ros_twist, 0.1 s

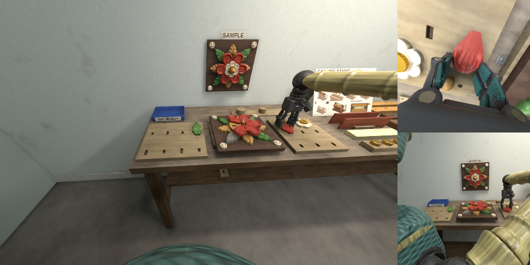R 866 -248 2, 0 -1 -100, -36 93 -1, 57. Camera 133 25 405, 76 24 -60, 30 -96 0

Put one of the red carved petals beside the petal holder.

twist: {linear: {x: 0.001, y: -0.006, z: -0.021}, angular: {x: 0.00, y: 0.00, z: 0.00}}
gripper: {position: 0.043}
